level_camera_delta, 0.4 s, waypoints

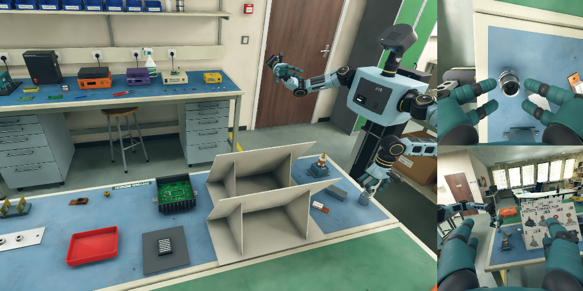R 384 391 1284, 21 7 -97, -97 13 -20, 112, tips 19 -66 131, 19 66 131, -19 66 131, -19 -66 131. L 668 710 773, -8 99 -8, -93 -11 -36, 35, tips 19 26 110, 19 -26 110, -19 -25 110, -19 25 110. Base. Camera 781, 2 55 84, 100 -4 0

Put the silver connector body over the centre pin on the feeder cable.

R500500500500500500500 L498562501509500491501t500500500i500499500m500500500r500500500 B500500500
